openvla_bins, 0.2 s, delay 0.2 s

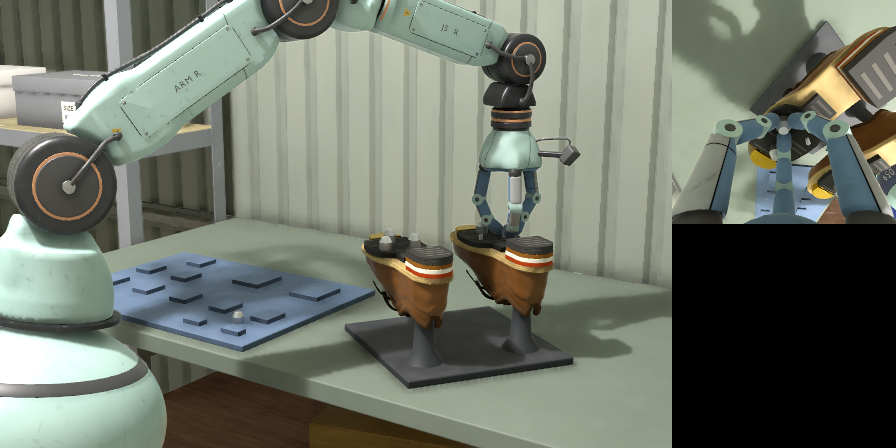R 259 5 1487, 1 97 22, -85 13 -51, 13, tips 0 -15 146, 12 7 146, -13 8 146. Base. Camera 1295, -1 -97 -23

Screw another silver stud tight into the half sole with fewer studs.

128 128 127 127 89 119 34 128 126 128 129 128 128 127 129 128 128 128 128
